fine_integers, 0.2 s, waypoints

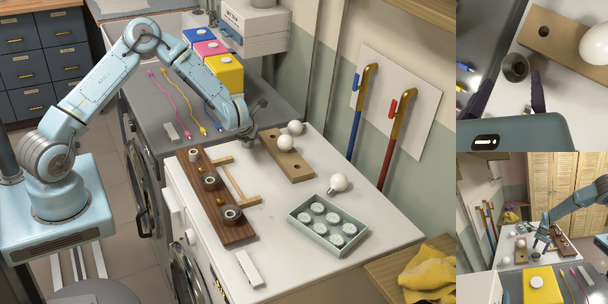R 672 3 67, 53 35 -77, 56 -83 0, 68. Base. Camera 134 -1005 883, 32 72 -61, 91 -41 0
67166,282,6722,-26654,-8194,-9536,6796,0,0,0

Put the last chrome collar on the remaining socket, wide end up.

67573,546,6107,-26656,-8183,-9539,6795,2,24,0
